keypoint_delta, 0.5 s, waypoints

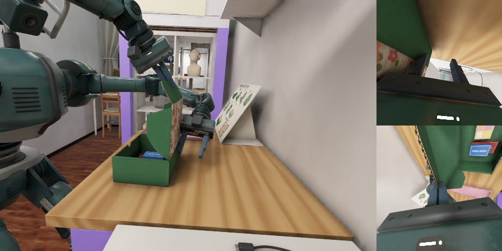R -51 22 623, 52 79 31, -85 53 8, 2. L 18 224 604, -23 64 -73, 97 7 -25, 56. Base. Camera 285, 1 23 97, 100 -5 0

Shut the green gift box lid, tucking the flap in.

R457545502553443490569447489 L500500500500500500500501500 B500500500
